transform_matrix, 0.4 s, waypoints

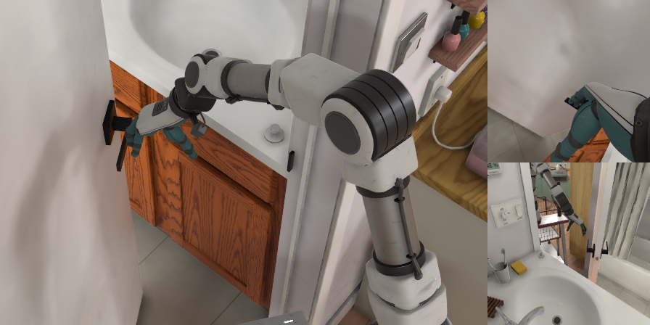R 830 76 1002, -6 -9 -99, 61 79 -11, 96, tips 15 -11 123, 21 103 125, 4 105 125, -13 105 122. Camera -42 432 2263, 50 -31 -81, -48 -87 3
matrix: -0.791 0.608 -0.062 0.830 0.611 0.786 -0.092 0.076 -0.007 -0.111 -0.994 1.002; gripper: 0.096; thumb: 0.015 -0.011 0.123; index: 0.021 0.103 0.125; middle: 0.004 0.105 0.125; ring: -0.013 0.105 0.122

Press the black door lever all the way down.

matrix: -0.797 0.601 -0.063 0.847 0.604 0.793 -0.080 0.094 0.002 -0.102 -0.995 0.996; index: 0.021 0.104 0.126; ring: -0.013 0.106 0.122
